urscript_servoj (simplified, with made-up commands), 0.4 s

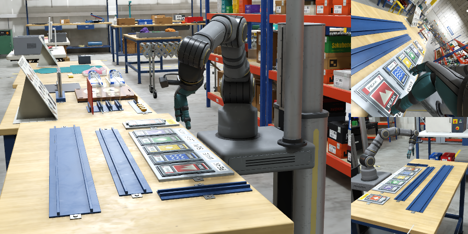R joints -65 36 -12 67 -12 109 143, 320 311 130, -5 1 -100, -2 -100 0, 81, tips 13 -11 103, 18 89 104, 4 90 105. Torso joints 498. Base. Camera 648 1628 423, -22 -95 -20, -97 23 -2
servoj([-1.1372, 0.6262, -0.2007, 1.1734, -0.2094, 1.9074, 2.4966])
rq_move(0)
set_thumb([0.013, -0.011, 0.103])
set_index([0.018, 0.089, 0.104])
set_middle([0.004, 0.090, 0.105])
set_torso([0.498])
set_base([0.000, 0.000, 0.0000])

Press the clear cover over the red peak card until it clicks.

servoj([-1.1384, 0.6225, -0.2008, 1.1555, -0.2171, 1.9275, 2.4845])
set_thumb([0.014, -0.011, 0.103])
set_middle([0.004, 0.089, 0.105])
set_base([0.000, 0.000, -0.0001])
